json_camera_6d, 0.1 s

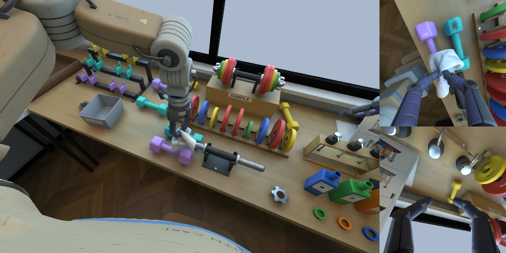R 552 -38 533, -1 24 97, -100 3 -2, 41, tips 0 -29 146, 0 29 147. L -30 18 550, 0 62 79, 65 -60 47, 0, tips 0 6 146, 0 -10 147. Base. Head 18 52. Camera 597, 0 -62 -79
{"right": {"position": [0.552, -0.038, 0.533], "rotation": [0.039, 0.970, -0.238, -0.999, 0.034, -0.023], "gripper": 0.041, "thumb": [0.000, -0.029, 0.146], "index": [0.000, 0.029, 0.147]}, "left": {"position": [-0.030, 0.018, 0.550], "rotation": [-0.763, -0.509, 0.399, 0.646, -0.601, 0.470], "gripper": 0.000, "thumb": [0.000, 0.006, 0.146], "index": [0.000, -0.010, 0.147]}, "base": [0.000, 0.000, 0.000], "head": [0.308, 0.904]}

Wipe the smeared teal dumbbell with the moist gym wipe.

{"right": {"position": [0.552, -0.038, 0.533], "rotation": [0.039, 0.970, -0.239, -0.999, 0.035, -0.022], "gripper": 0.042, "thumb": [0.000, -0.030, 0.146], "index": [0.000, 0.029, 0.147]}, "left": {"position": [-0.053, -0.025, 0.569], "rotation": [-0.841, -0.426, 0.334, 0.541, -0.661, 0.519], "gripper": 0.000, "thumb": [0.000, -0.026, 0.124], "index": [0.000, 0.036, 0.112]}, "base": [0.000, 0.000, 0.000], "head": [0.308, 0.904]}
